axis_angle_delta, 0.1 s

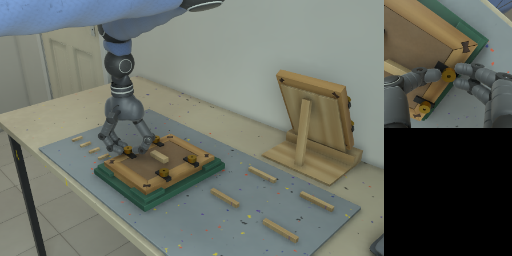R 678 -81 61, 1 0 -100, -48 88 -1, 22, tips 0 -24 159, 15 21 160, -15 21 160. Base. Camera 154 -921 614, 61 66 -44, 73 -68 -1

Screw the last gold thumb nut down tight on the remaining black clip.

position: 0.1 0.0 0.1; rotation: 0.00 0.00 1.00 25.0; gripper: 2.2; thumb: 0.0 0.0 0.0; index: 0.0 0.0 0.0; middle: 0.0 0.0 0.0
base: 0.0 0.0 0.0
